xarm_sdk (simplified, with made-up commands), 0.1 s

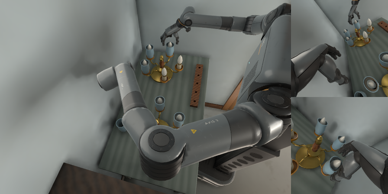R 581 -365 209, -2 2 -100, 92 39 -1, 76, tips 16 0 124, 28 93 125, 6 93 124, -13 40 66. L 613 155 351, 0 0 -100, -50 87 0, 76, tips 16 0 124, 28 -93 125, 6 -93 125, -13 -40 67. Base. Camera 252 500 1018, 30 -42 -86, -89 -46 -8
right.set_servo_cartesian([580.9, -365.5, 209.2, -179.6, -1.3, 112.8])
right.set_gripper_position(677)
right.move_thumb(16.2, -0.1, 123.7)
right.move_index(27.8, 92.8, 124.9)
right.move_middle(5.6, 92.8, 124.5)
right.move_ring(-13.1, 40.1, 66.4)
left.set_servo_cartesian([612.8, 154.6, 351.1, -179.9, 0.0, -150.3])
left.set_gripper_position(674)
left.move_thumb(16.3, -0.3, 123.5)
left.move_index(27.8, -92.7, 124.9)
left.move_middle(5.6, -93.1, 124.9)
left.move_ring(-13.1, -40.2, 66.6)
base.move(0.0, 0.0, 0.0)

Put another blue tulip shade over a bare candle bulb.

right.set_servo_cartesian([562.0, -367.2, 246.0, -179.5, -1.4, 113.3])
right.move_thumb(16.3, 0.0, 123.7)
right.move_index(27.5, 93.0, 124.8)
right.move_middle(5.6, 92.2, 124.4)
right.move_ring(-13.3, 40.1, 66.5)
left.set_servo_cartesian([579.6, 189.8, 328.9, -179.9, 0.0, -166.3])
left.set_gripper_position(672)
left.move_thumb(16.5, -0.3, 123.5)
left.move_index(27.8, -92.4, 124.8)
left.move_middle(5.6, -92.5, 124.9)
left.move_ring(-13.3, -39.9, 66.2)
